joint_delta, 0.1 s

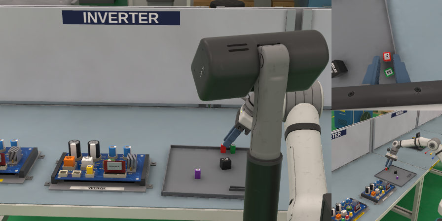R joints 3 40 71 35 67 -94, 730 88 844, 12 53 -84, 98 -21 0, 23. Torso joints 277. Camera -789 309 1578, 92 -2 -38, -2 -100 0

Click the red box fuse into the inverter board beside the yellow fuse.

R494506503503488499500
